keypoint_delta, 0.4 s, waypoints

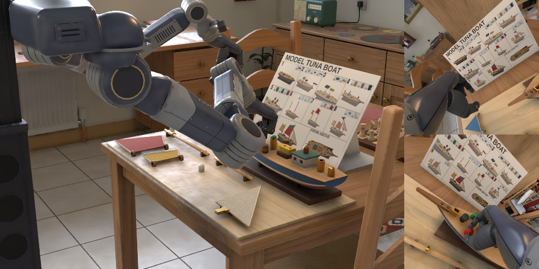R 152 550 1559, 0 100 0, 85 0 52, 6, tips 15 32 125, 16 61 126, 6 44 67, -10 42 59, -21 40 54. L 81 418 1776, 0 100 0, -85 0 -52, 13, tips 15 -27 124, 15 -67 126, 7 -43 74, -10 -40 66, -21 -39 59. Base. Camera 651, 0 32 95, 100 1 0

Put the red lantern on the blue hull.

R501504499495499498503499503t500497500i500504500m500500500r501499500l501499501 L500500500500500500500500500t500501501i500500500m500500500r500500500l501501499 B500500500
